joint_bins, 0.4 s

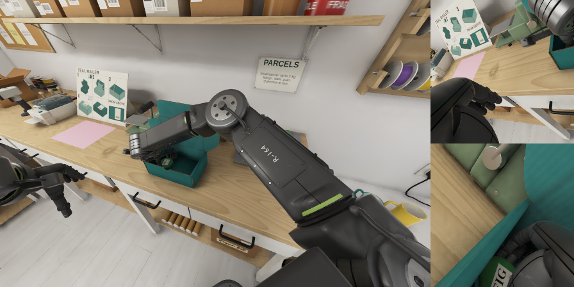R joints 104 -1 -126 72 -102 72 -66, 609 -11 880, 0 0 -100, 81 -59 0, 56, tips 14 -1 104, 18 66 106, 3 68 105, -11 64 102, -23 64 92. L joints 138 61 -123 136 76 -70 76, 436 199 1036, 0 0 -100, -100 0 0, 81, tips 13 10 103, 18 -89 104, 3 -90 105, -11 -90 102, -24 -88 86. Torso joints 666. Base. Head -24 40. Camera 131 -33 1346, 70 -31 -65, -41 -91 0

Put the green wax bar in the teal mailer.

128 128 128 128 128 128 128 208 128 132 129 128 134 128 128 133 128 128 136 128 128 137 126 128 128 128 128 128 128 128 255 128 128 128 128 128 128 128 128 128 128 128 128 128 128 128 128 128 128 128 128 128
